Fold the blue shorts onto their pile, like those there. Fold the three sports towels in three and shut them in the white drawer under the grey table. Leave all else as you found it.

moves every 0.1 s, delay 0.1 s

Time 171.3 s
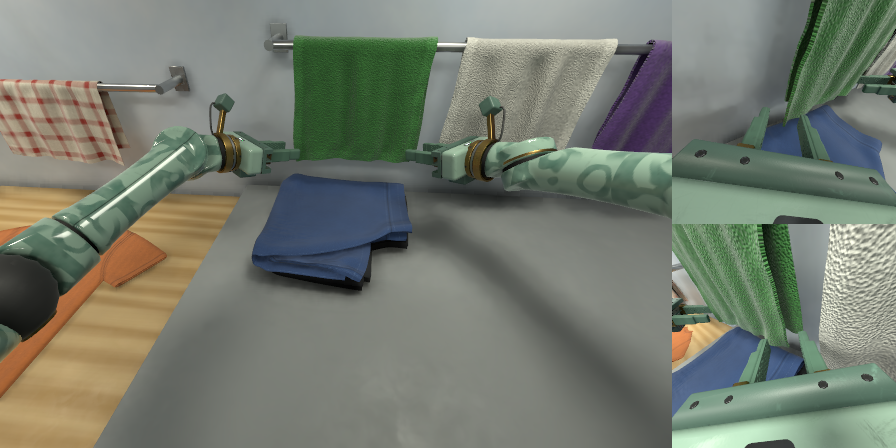C538 R539568401443526578581500559040e590533291 L477569407571526565568500426040e414562302 E505538

L503500504
hold
L500499499
hold
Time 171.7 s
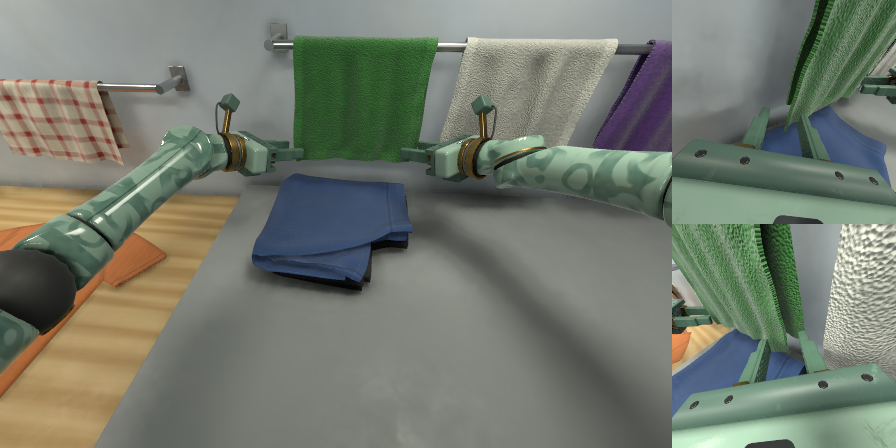C538 R537569403443526578581500559040e586534292 L478570409571526565568500426040e418561303 E505538

hold
hold
R497499500 L503499500
R494500501 L506499501
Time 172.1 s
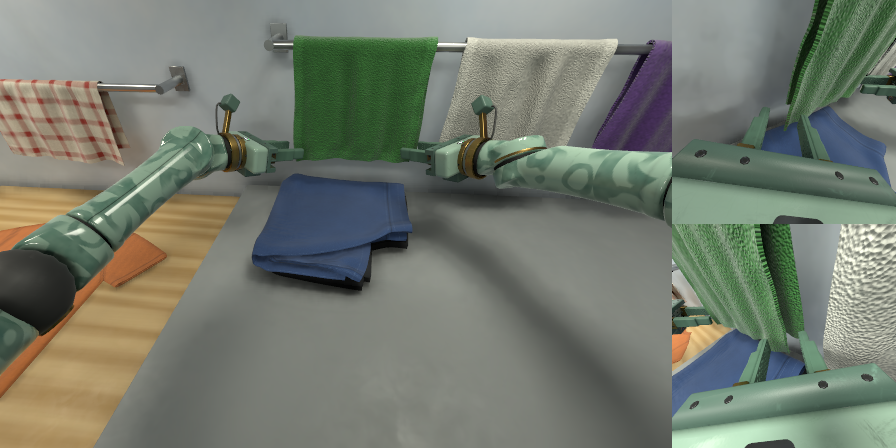C538 R537568403443526578581500559040e586534292 L478570409571526565568500426040e418561303 E505538

R492500502 L508499502
R492500502 L508500502
R492499503 L509500501
R492499503 L509500501
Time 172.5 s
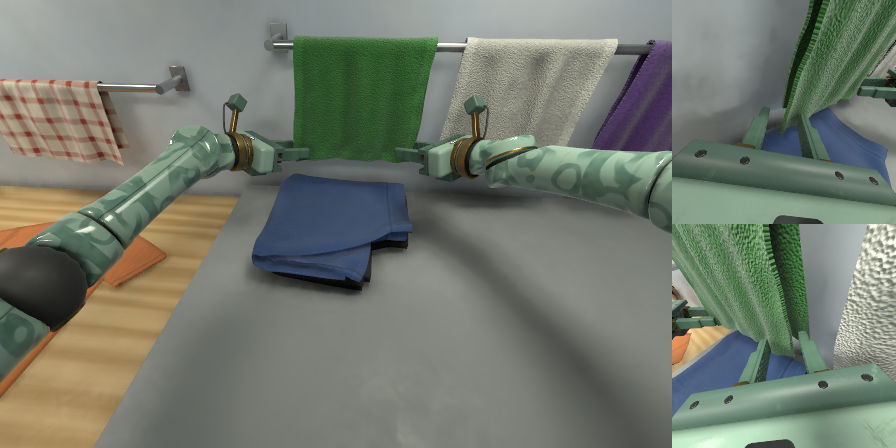C538 R534569404443526578581500559040e584535293 L482570409571526565568500426040e421561304 E505538

R492499503 L509500502
R493499503 L508499502
L505499500
hold
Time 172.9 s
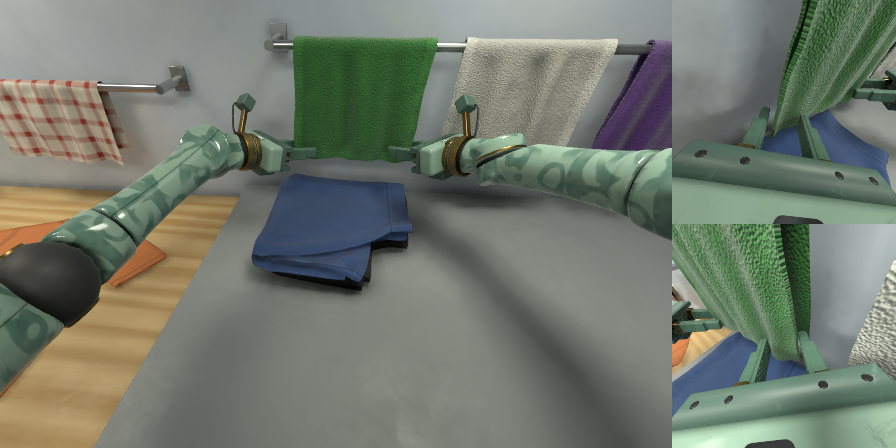C538 R531569405443526578581500559040e580535295 L485570410571526565568500426040e424560305 E505538

hold
hold
hold
hold
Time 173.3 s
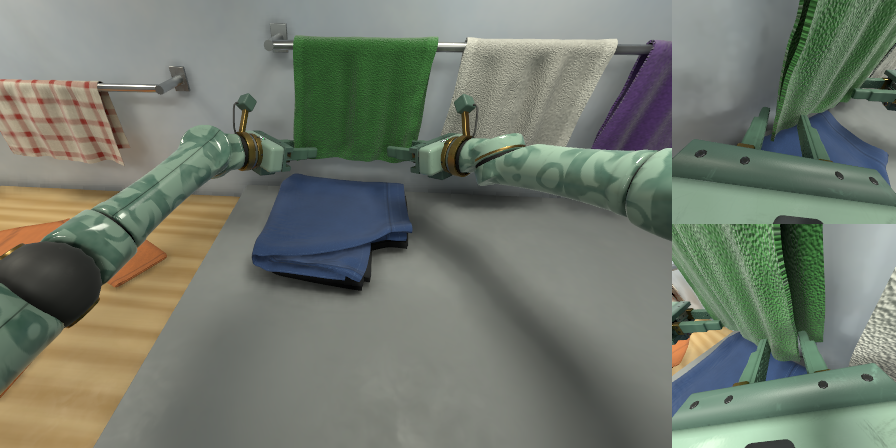C538 R531569405443526578581500559040e580535295 L485570410571526565568500426040e424560305 E505538

hold
hold
hold
hold
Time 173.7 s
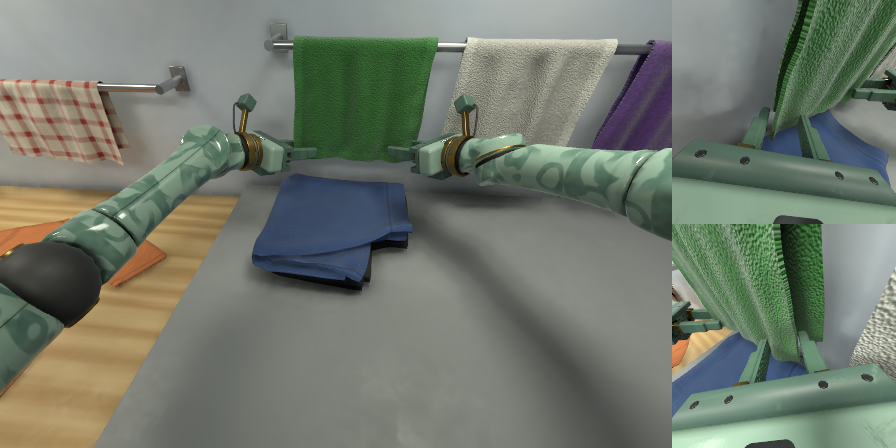C538 R531569405443526578581500559040e580535295 L485570410571526565568500426040e424560305 E505538

hold
hold
hold
hold
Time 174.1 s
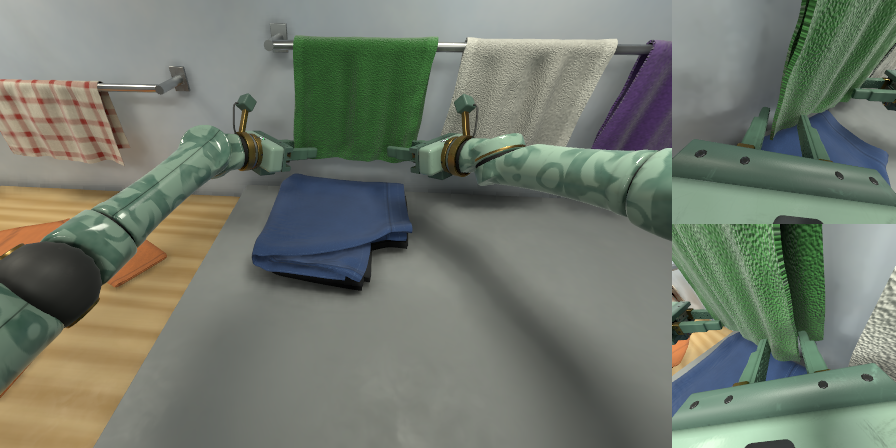C538 R531569405443526578581500559040e580535295 L485570410571526565568500426040e424560305 E505538

hold
hold
hold
hold
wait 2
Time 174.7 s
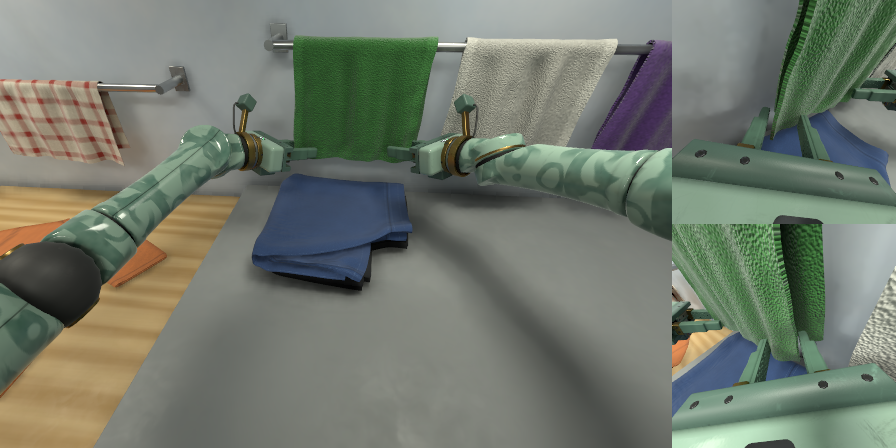C538 R531569405443526578581500559040e580535295 L485570410571526565568500426040e424560305 E505538

hold
R500500499500500500490 L500499499500500500460
R500500499500500500490
R500499499500500500490
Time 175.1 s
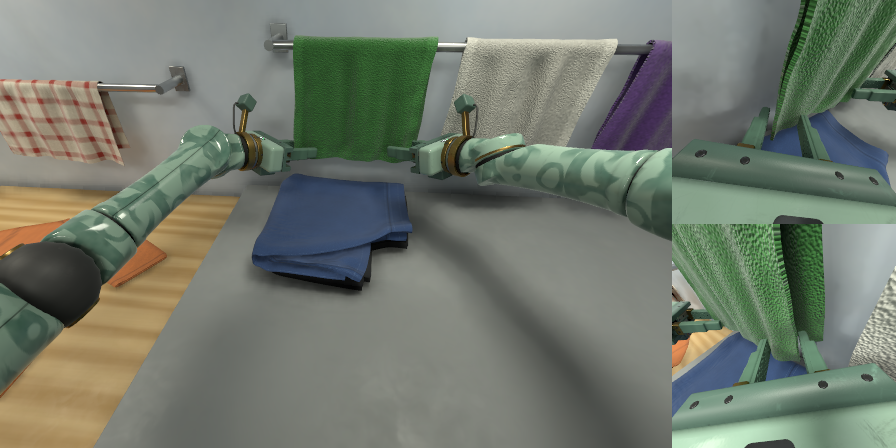C538 R531569405443526578581500559036e580535295 L485570410571526565568500426039e424560305 E505538

R500499499500500500490
R500499499500500500490
R500499500500500500490
R500499500500500500490
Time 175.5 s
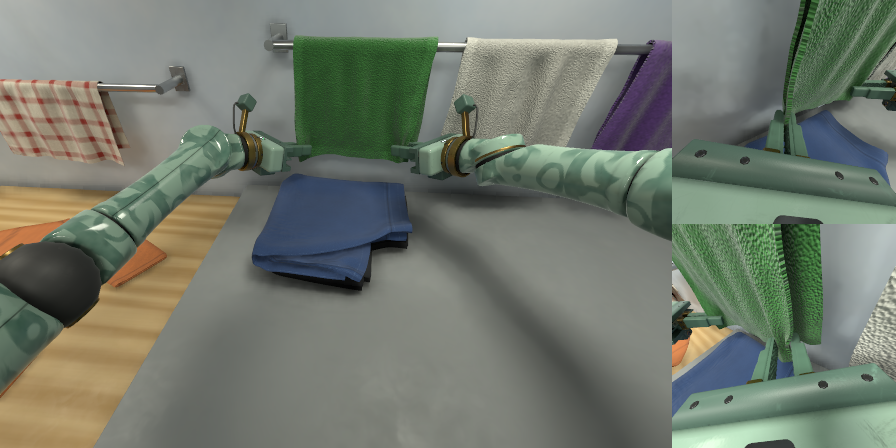C538 R531569405443526578581500559019e580535295 L485570410571526565568500427004e424560305 E505538

R500499499500500500494
R500499499500500500495
hold
R500499499
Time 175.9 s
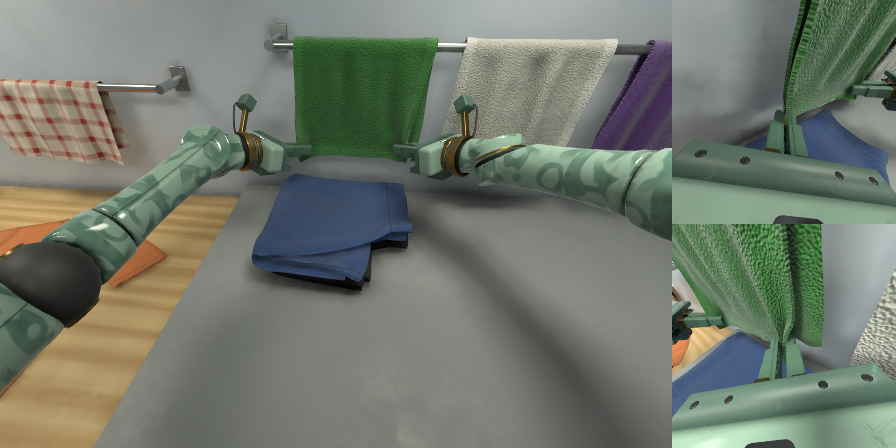C538 R531569406443526578581500559008e580535295 L485570410571526565568500426004e424560305 E505538

hold
hold
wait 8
R501499500
hold
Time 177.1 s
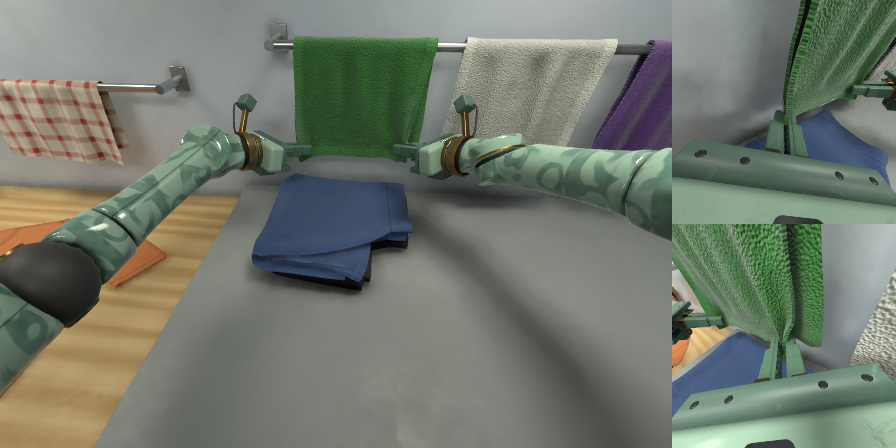C538 R531569405443526578581500559008e580535295 L485570410571526565568500426004e424560305 E505538

hold
R500499497 L500498498
R500498488497500500500 L498495489497500500500e482496497
R499495478494500500500 L497493478494500500500e468492493
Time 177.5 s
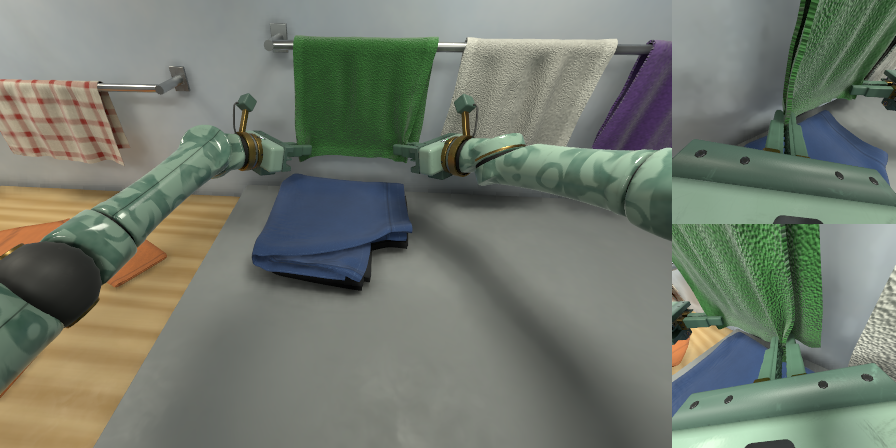C538 R531569405443526578581500559008e580535295 L485570410571526565568500426004e424560305 E505538

R498493471492500501500 L496491470493500501500
R498493470492500501500 L496491469492501501500
R499495471492500501500 L496493470491501501500
R499494471491500501500 L496492470491500500500
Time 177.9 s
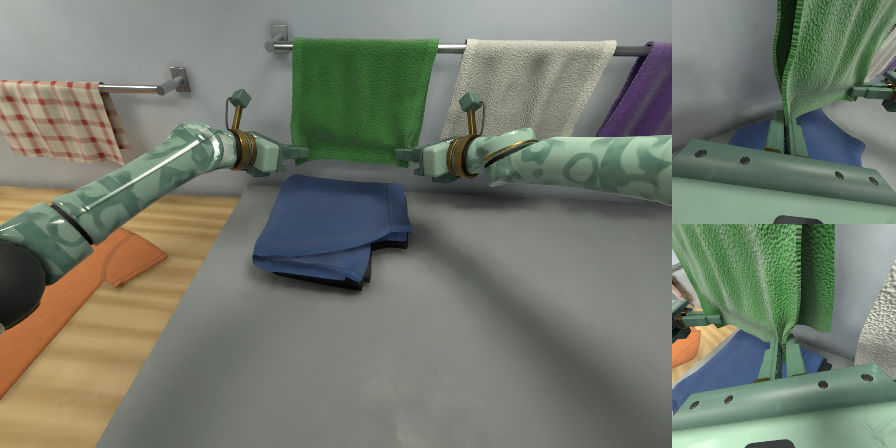C537 R530567396442532575581507559008e588527291 L484568400571533563568494427004e411557302 E505538

R499491470491500501500 L496489469491500500500
R498488469491500500500 L496486469491500500500
R498487470490500501500 L496486469491500501500
R498486470490500501500 L496485469491500501500
